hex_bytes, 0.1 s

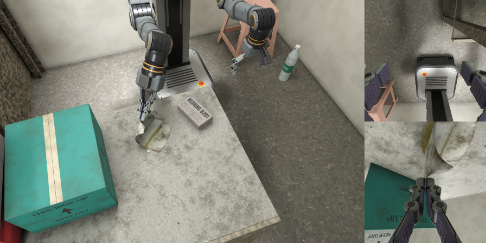R -124 712 490, -26 80 -54, 90 0 -43, 2. L 261 762 738, 0 100 0, -95 0 -32, 106. Camera 1590, 1 84 55, 100 -1 0

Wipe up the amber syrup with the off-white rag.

800800800800800800FFF800800800800800800000
